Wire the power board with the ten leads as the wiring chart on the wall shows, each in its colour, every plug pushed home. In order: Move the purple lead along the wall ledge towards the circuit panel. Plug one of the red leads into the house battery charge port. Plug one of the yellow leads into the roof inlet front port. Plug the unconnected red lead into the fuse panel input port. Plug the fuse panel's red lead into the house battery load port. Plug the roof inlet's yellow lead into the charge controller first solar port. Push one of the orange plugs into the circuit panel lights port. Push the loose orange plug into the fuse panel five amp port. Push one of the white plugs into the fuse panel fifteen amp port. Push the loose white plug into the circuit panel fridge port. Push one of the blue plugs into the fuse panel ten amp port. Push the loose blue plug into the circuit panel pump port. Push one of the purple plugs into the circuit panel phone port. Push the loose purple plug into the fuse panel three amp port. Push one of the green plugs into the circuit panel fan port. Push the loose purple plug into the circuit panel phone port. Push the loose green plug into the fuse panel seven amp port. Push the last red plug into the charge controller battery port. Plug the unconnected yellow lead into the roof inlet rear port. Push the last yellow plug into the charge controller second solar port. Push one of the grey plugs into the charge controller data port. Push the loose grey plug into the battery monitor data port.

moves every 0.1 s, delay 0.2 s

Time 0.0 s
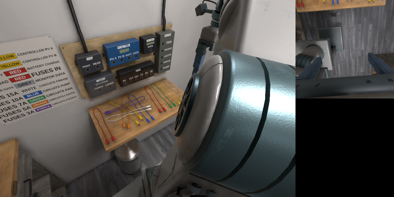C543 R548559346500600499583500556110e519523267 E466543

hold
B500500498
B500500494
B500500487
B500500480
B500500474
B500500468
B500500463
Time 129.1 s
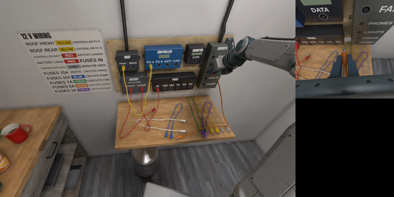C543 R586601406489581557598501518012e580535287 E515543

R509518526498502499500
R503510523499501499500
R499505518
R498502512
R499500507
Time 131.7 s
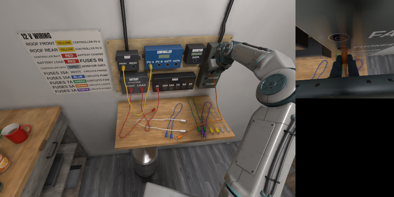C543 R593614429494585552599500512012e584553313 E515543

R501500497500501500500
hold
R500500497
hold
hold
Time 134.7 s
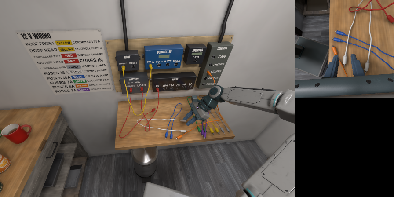C543 R552658366448585489479500598028e611567299 E515543

R490513486500487500500
R496506493500494500500
hold
hold
R500500500500500500500
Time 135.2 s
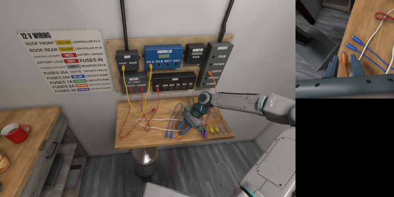C543 R546666357453585475454500589028e611573305 E515543

R500501500500500500497
R500507499
R500514498
R501520498500501500500
R501522498
R501519499
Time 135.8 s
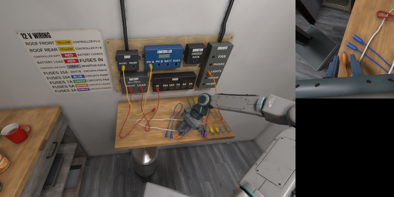C543 R546669357453585475454500589025e612575306 E515543

R500514500
R500508500
R500504500500500499474
hold
hold
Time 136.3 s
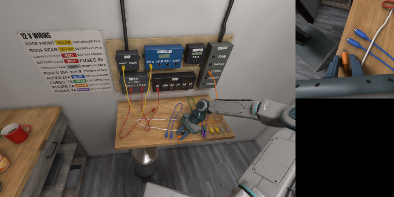C543 R546677356453585476454500589025e613580308 E515543

hold
R500499500
R500495500
R500490500500501500500
R502484504500505500500
R503480510500511500500
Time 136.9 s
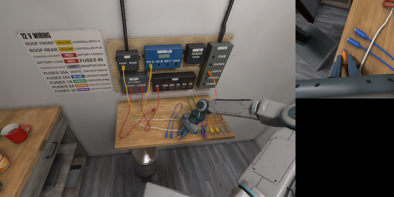C543 R546677356453585476454500589012e612579309 E515543

R505477519500520501500
R507476527500528501500
R510476532500534500500
R510476534500536500500
R510477533500535500500
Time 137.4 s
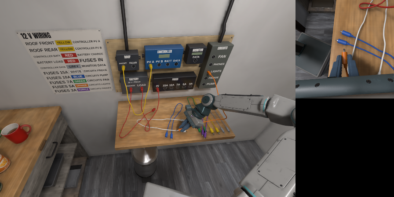C543 R548667364448585490481500598012e612571303 E515543

R510479532500534500500
R510478533501535500500
R511477534501536500500
R511477534500537500500
R511478534500537500500
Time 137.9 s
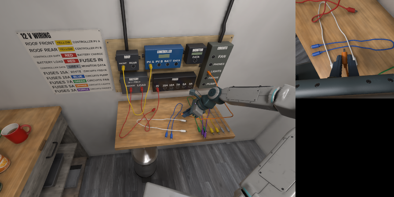C543 R553655382453585523545500589012e604557298 E515543

R511478532500535500500
R510479530500533499500
R510481531500531499500
R508484533500529500500
R505491532500521500500
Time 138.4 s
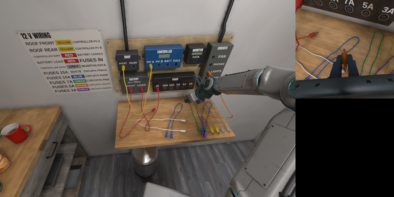C543 R559643400477585547590501543012e581543300 E515543

R502499529500512499500
R500504524500505499500
R498504519
R499503512
R500501506
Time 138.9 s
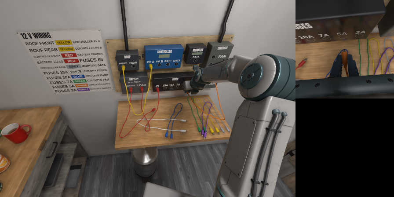C543 R561639415494585552599500511012e565543310 E515543

R499501502
hold
hold
hold
hold
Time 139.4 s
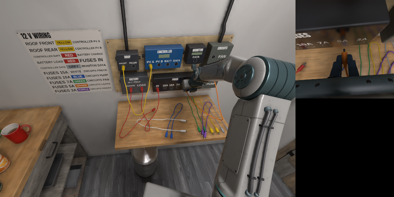C543 R561640419494585553599500511012e564545313 E515543

R499499503
R499499506
R499499506
R500500505
R500500505
R499500506
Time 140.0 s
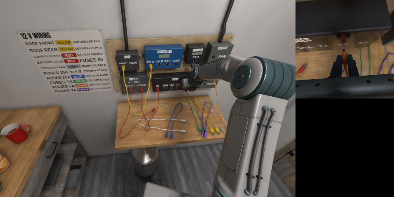C543 R560640421494585553599500511012e564546314 E515543

R499500506
R499500507501500500500
R499500509502500500500
R499500509
R499500509503500500500
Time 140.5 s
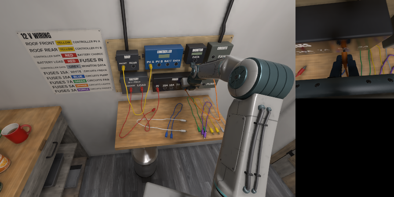C543 R560640424494585552599500511012e564548316 E515543

R499500510
hold
hold
R500499502500500500500
R501499498499500500500
